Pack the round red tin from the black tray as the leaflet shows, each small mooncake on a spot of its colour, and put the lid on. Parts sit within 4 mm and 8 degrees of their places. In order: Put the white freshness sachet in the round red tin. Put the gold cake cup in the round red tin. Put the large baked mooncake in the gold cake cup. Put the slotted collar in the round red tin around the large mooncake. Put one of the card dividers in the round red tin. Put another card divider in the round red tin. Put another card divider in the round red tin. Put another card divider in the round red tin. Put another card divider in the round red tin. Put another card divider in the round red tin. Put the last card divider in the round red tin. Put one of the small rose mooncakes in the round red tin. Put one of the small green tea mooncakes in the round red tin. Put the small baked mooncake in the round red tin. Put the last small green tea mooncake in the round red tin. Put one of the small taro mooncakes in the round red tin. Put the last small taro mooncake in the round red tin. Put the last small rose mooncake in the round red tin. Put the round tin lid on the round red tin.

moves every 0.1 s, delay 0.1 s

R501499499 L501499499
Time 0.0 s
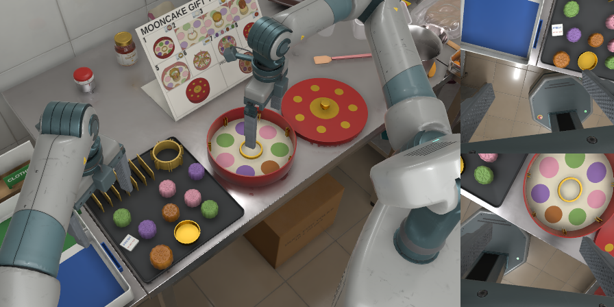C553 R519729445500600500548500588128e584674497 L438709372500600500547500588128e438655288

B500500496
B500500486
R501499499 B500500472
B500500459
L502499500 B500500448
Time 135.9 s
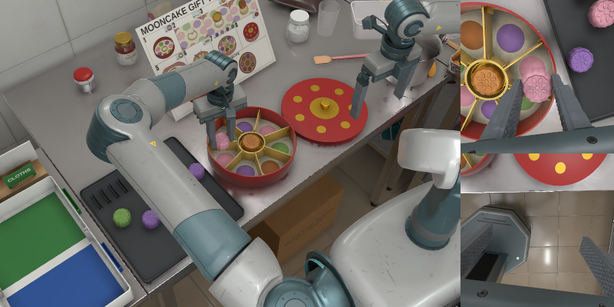C553 R590729461500600499587500549128e673674470 L493765461500600500410500456041e449669392

L504518502
hold
L500505498
hold
hold
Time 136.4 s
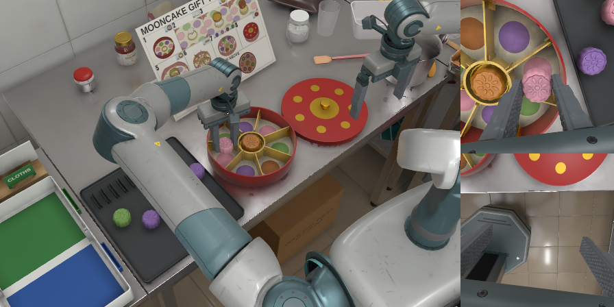C553 R590729461500600499587500549128e673674470 L495771463500600500410501456041e451673395

hold
L500499499
hold
L500503499
L500509499
L499517499499500500500
L499523499
L500525498e504515507
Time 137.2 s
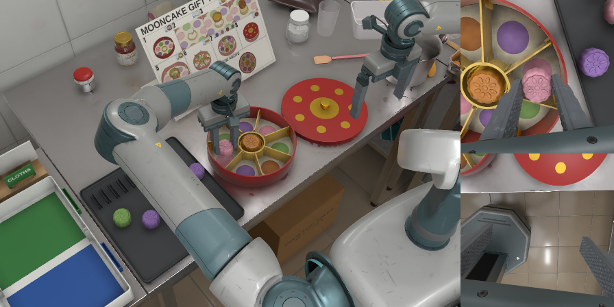C553 R590729461500600499587500549128e673674470 L495776463500600499410500456041e451677396

L500524499
L500520498
L499516498
L499510499
hold
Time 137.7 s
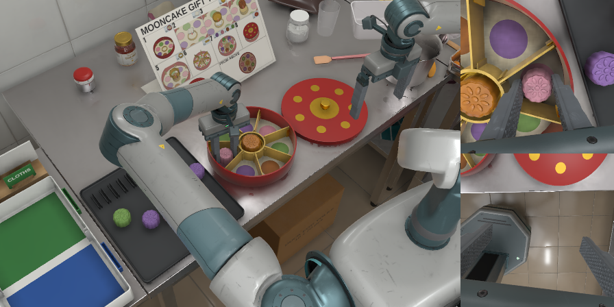C553 R590729461500600499587500549128e673674470 L495783463500600499410500456041e452680398

hold
hold
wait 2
L500500498500500500510
hold
hold
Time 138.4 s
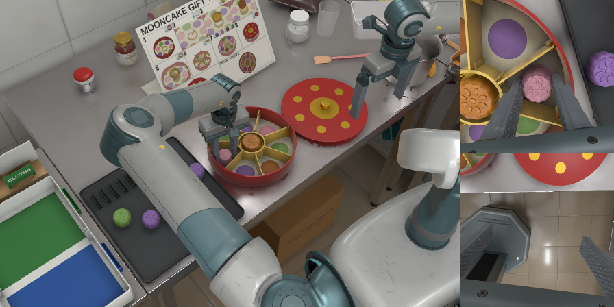C553 R590729461500600499587500549128e673674470 L495784463500600499410500456051e452681398

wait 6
L499499498
hold
hold
hold
L500489499
L500477499
L500462499
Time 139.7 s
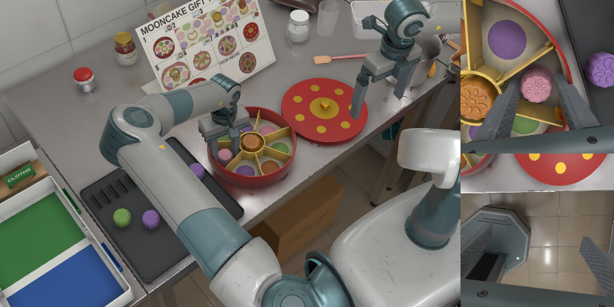C553 R590729461500600499587500549128e673674470 L495782463500600499410500456051e452680398

L499453497
L497453491500501500500
L495461480500503500500
L492473466500505500500
L489483452500506500506e475482468
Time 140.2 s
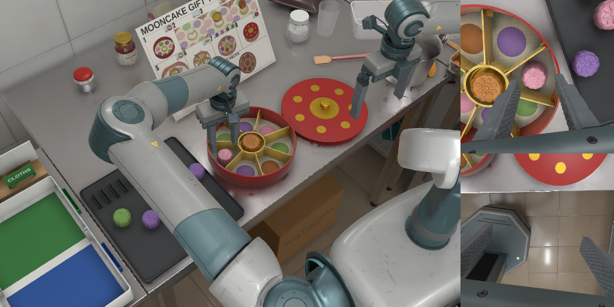C553 R590729461500600499587500549128e673674470 L494767459500600500409500458051e449671394

L486491442500508500500e471486462
L485497436500509500500e469490458
L485502434500510500500e468495456
L486507435500510500500e470501458
L487514443499509499500e474507464
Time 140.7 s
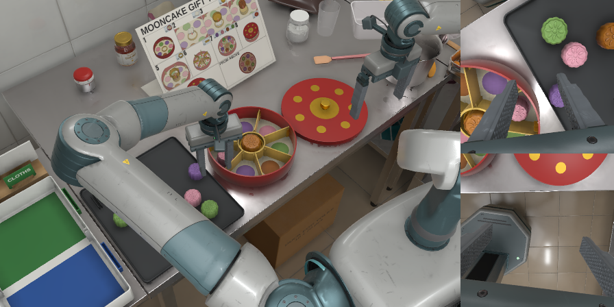C553 R590729461500600499587500549128e673675470 L488765436500600501405500469057e438665378

L490520452499508499500e480510472
L492527465
L496530476499504500500
L497528486
L499523493
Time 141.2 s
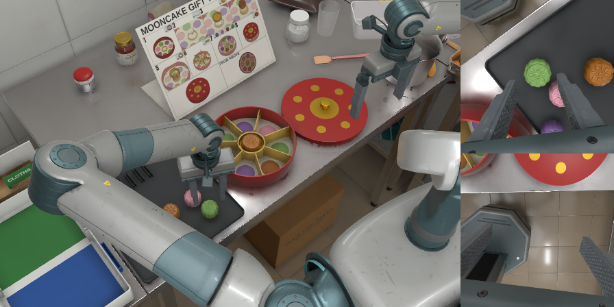C553 R590729461500600499587500549128e673675470 L485774420500600500403500478057e429669367

L500514497500500500500
hold
L500502499
hold
hold
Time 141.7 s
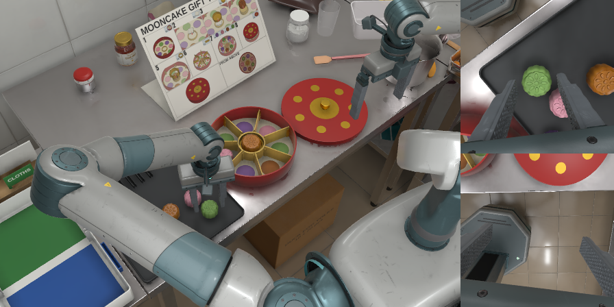C553 R590729461500600499587500549128e673675470 L484779419500600500402500478057e429673367

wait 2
L500505500
L501511500
L501515500
L500514500
L500509499
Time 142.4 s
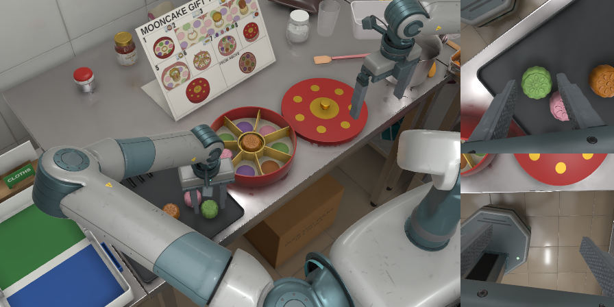C553 R590729461500600499587500549128e673675470 L484782420500600500403500478057e429676369

hold
hold
L501500499500500500481
hold
hold
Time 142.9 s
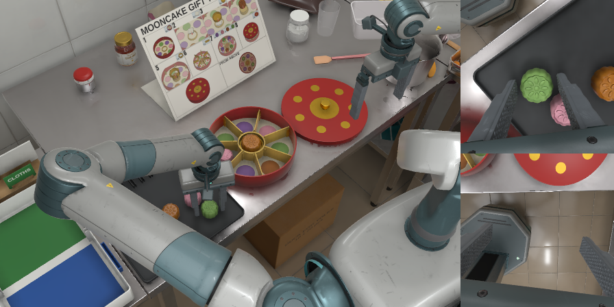C553 R590729461500600499587500549128e673675470 L484784420500600500402500478052e429677369

hold
hold
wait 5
L500488499
L501475500e501483496
L503458503e503474495
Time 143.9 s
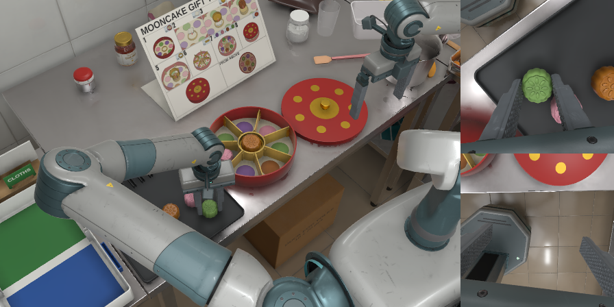C553 R590729461500600499587500549128e673675470 L485783420500600500403500478042e429676369

L508448507e507467498
L519448518500502500500
L530456530500503500500
L541470541500504500500
L548482548500505500500
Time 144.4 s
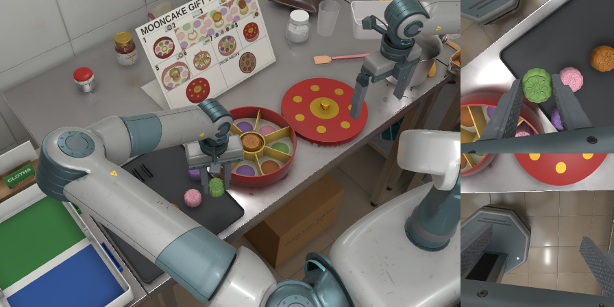C553 R590729461500600500587500549128e673674470 L493764428500600500402500480042e436664374

L551491551500506500500e545499555
L552495552501507500500e548503554
L553497552501508500500e550506552
L553498552501508500500e551510549
L553499552501508499500e553512546
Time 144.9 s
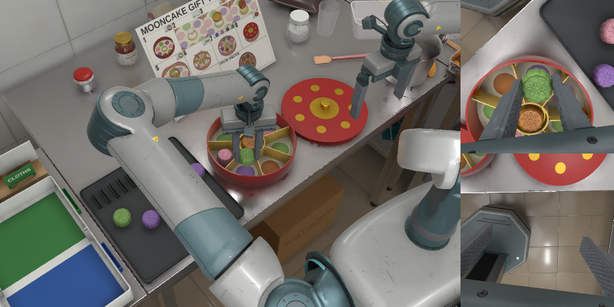C553 R590729461500600499587500549128e673674470 L511761448500600499401500489042e451664392

L551500551501507499500e553515542
L546503547502506499500
L540507540502505500500
L530514529502504500500
L521520520
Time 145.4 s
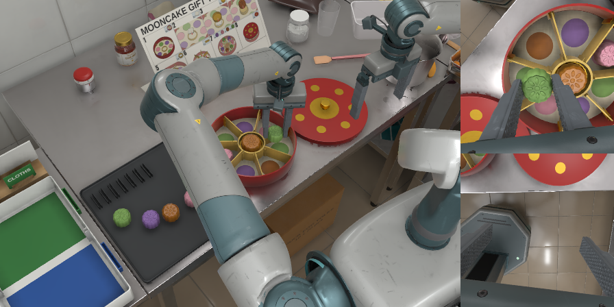C553 R590729461500600499587500549128e673674470 L531763467500600499400500498042e471669409

L511522511
L504520505
L501514501
L499507499500500500500
hold
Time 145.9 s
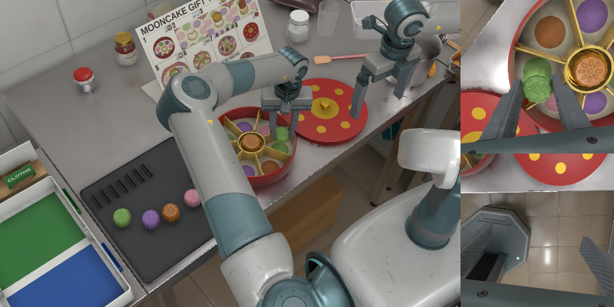C553 R590729461500600499587500549128e673674470 L535771472500600500400500499042e478675413

hold
L500499499
hold
L500503499
L499509498
L499517498500501500500
L500523498
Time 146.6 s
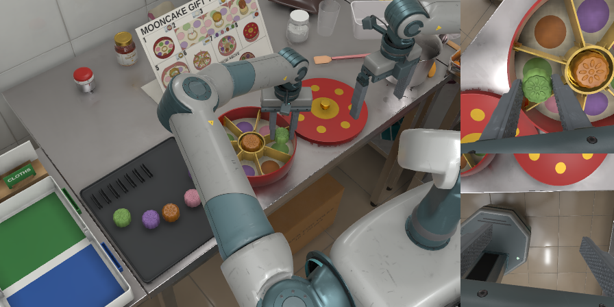C553 R590729461500600499587500549128e673674470 L535772472500600500400500499042e478677414

L500525499
L500523499
L500520499
L500515498
L499510499
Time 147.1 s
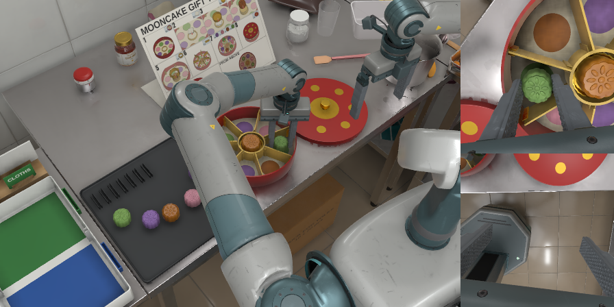C553 R590729461500600499587500549128e673674470 L535782472500600500400500500042e479683415

hold
hold
hold
L500500498500500500510
hold
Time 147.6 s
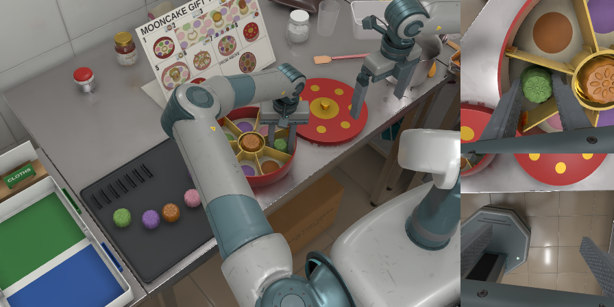C553 R590729461500600499587500549128e673674470 L535784472500600500400500500042e479685415

hold
L500499499
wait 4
L499498498
hold
hold
hold
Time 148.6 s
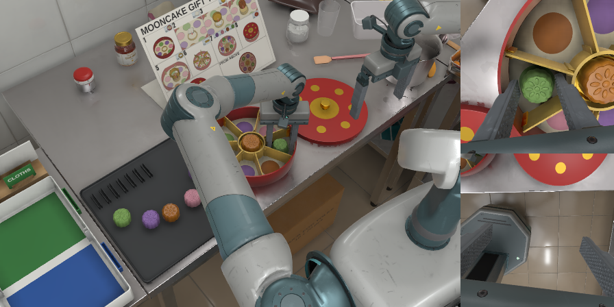C553 R590729461500600499587500549128e673674470 L535784472500600500400500500052e479685415

L500488498
L500476498
L500461499
L498453498
L493453494500503500500
L485461488500506500500
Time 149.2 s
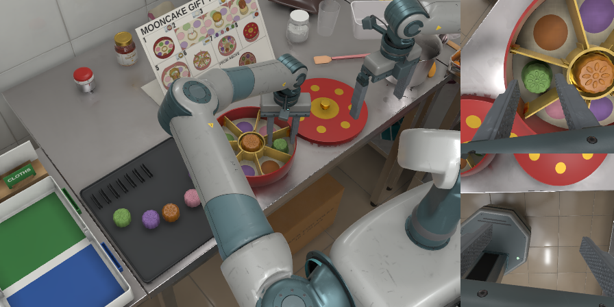C553 R590729461500600499587500549128e673674470 L534775472500600500400500500052e478678414

L471473478500510500500e472481482
L460484470500514500505e461485475
L450492463500516500500
L446496459500517500500
L443498457499518500500
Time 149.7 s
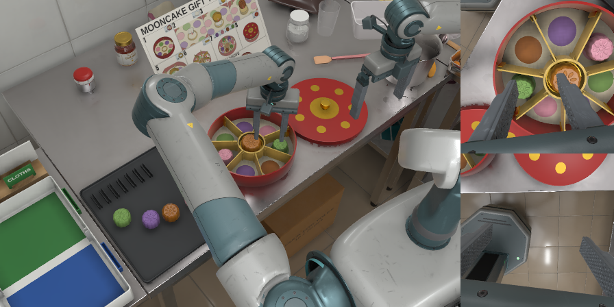C553 R590729461500600499587500549128e673674470 L523764463500600501401500514057e465670405

L442499457499518500500
L442500456499518500500
L442500456500517500500e453499451
L443500456500517500500
L442499457500517500500
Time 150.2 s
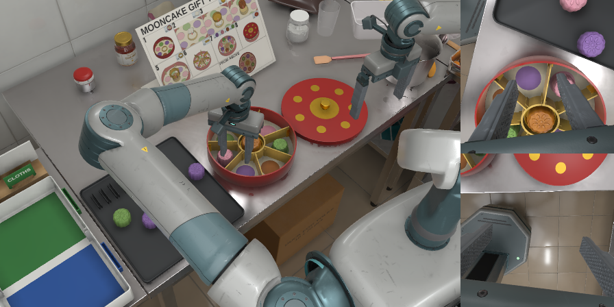C553 R590729461500600499587500549128e673674470 L500764447500600501408500539057e444669387

L443500457499518500500
L442500457499518500500
L443503457499518501500e468507444
L445507458500517501500e472509445
L451514462500517501500e476512450
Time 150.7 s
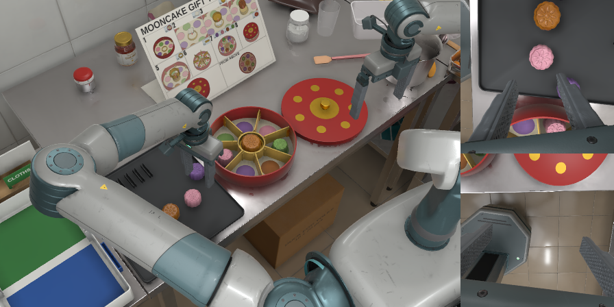C553 R590729461500600499587500549128e673674470 L476764430501600501420500560057e427671364

L458520468500517500500e481517459
L469527476499514500500e487519474
L479531484499511500500e492519486
L489529490
L495523495
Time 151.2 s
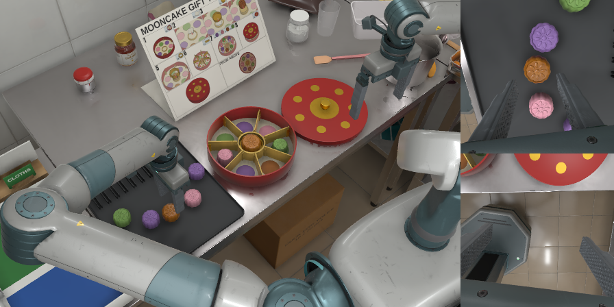C553 R590729461500600499587500549128e673674470 L460773418501600500435500576057e420677348

L499514497
hold
hold
hold
hold
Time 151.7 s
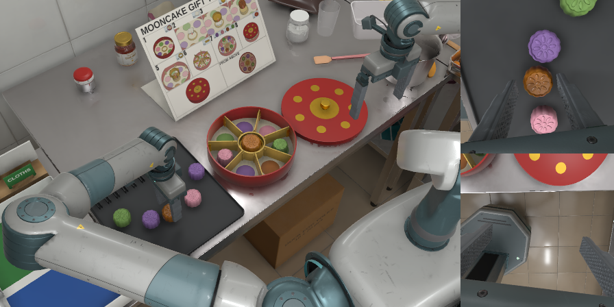C553 R590729461500600499587500549128e673675470 L459779417500600500437500578057e419680348

hold
hold
L501499500
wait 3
L500506500
L501512501500501501500
L501515500
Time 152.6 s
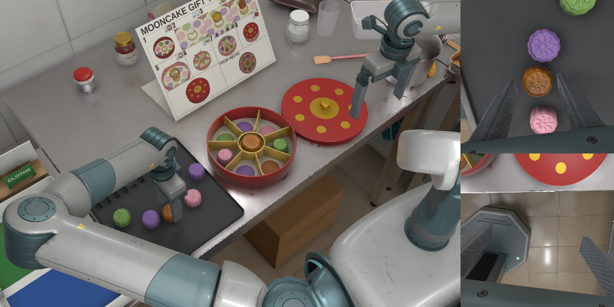C553 R590729461500600499587500549128e673675470 L459780417500600500437500578057e419681348

L501514500
L500509500
hold
hold
L500500499500500500482
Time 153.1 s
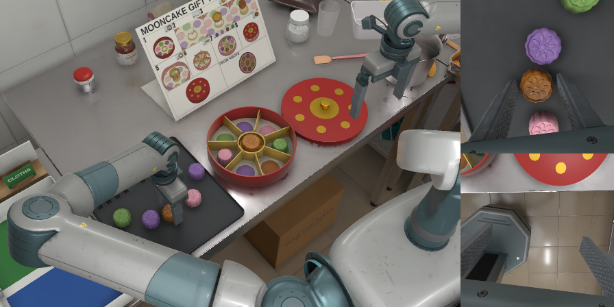C553 R590729461500600499587500549128e673675470 L459784417500600500438500578057e420683350

hold
hold
hold
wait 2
L501488499501500500496
L501476499
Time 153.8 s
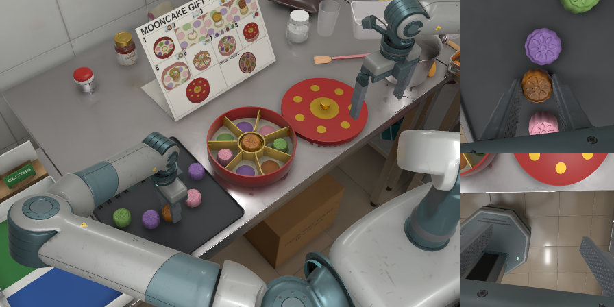C553 R590729461500600499587500549128e673675470 L459785417500600500438500578042e420683350

L504460501e502477496
L509449503
L520449510499500500500
L533455517
L546468525
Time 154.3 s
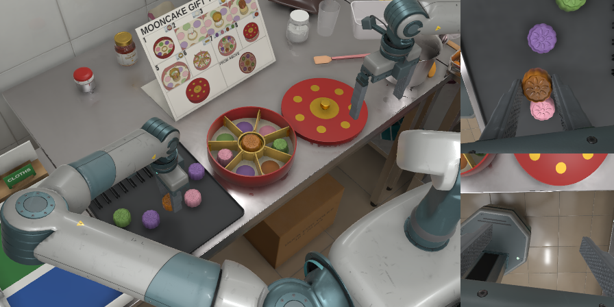C553 R590729461500600500587500549128e673674470 L461770419500600501438499578042e420675349

L555479530e525483551
L560489532
L563495533
L563498534
L563499534e539497556
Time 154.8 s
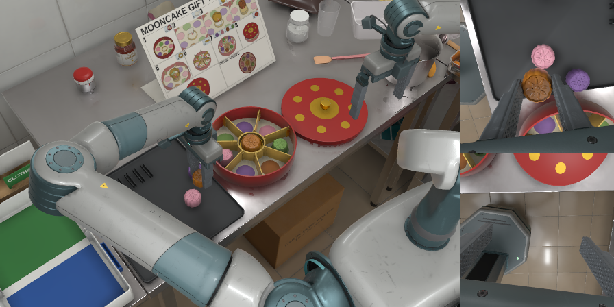C553 R590729461500600499587500549128e673674470 L482761431499600499438500578042e431669369

L563499534501500499500
L563498533
L562499533
L560500532
L554503528
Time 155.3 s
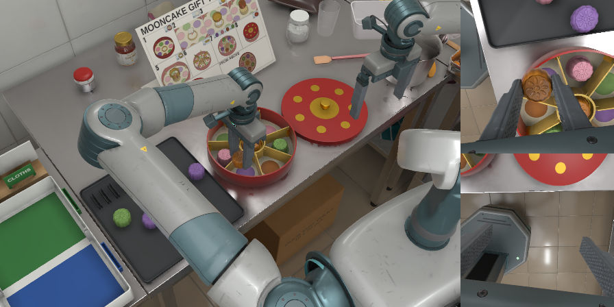C553 R590729461500600499587500549128e673674470 L508761445500600499438500578041e448668391

L545508523e538509533
L533515517e529511525
L523520511
L513522506
L506519502
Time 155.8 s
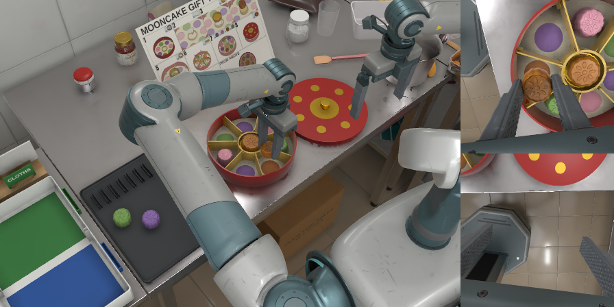C553 R590729461500600499587500549128e673674470 L525766454500600500438500578041e462671404

L501513500
hold
hold
hold
hold
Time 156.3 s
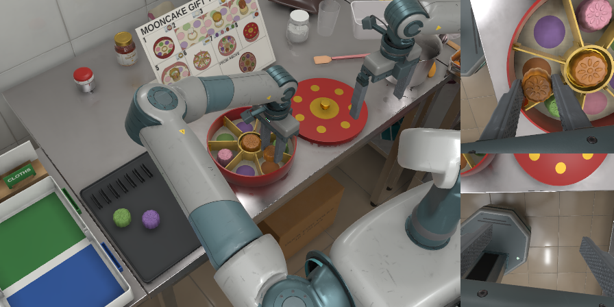C553 R590729461500600499587500549128e673674470 L527771455500600500438500578041e464675406

hold
L500499498
L499499498
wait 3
L500506498
L500513498
L500521498
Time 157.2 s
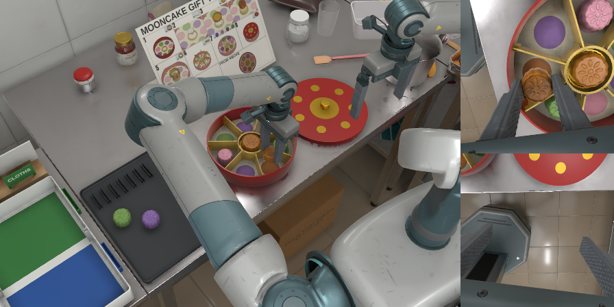C553 R590729461500600499587500549128e673674470 L527772455500600500438500578041e463675406

L499525498
L499525498
L499522499
L500518499
L500513499
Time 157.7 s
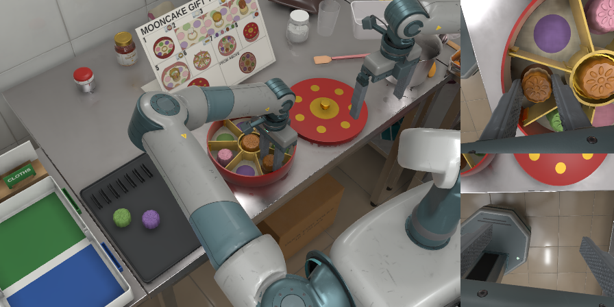C553 R590729461500600499587500549128e673674470 L527782455500600500438500578041e464681407

hold
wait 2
L500500498
hold
hold
L500499499500499500510
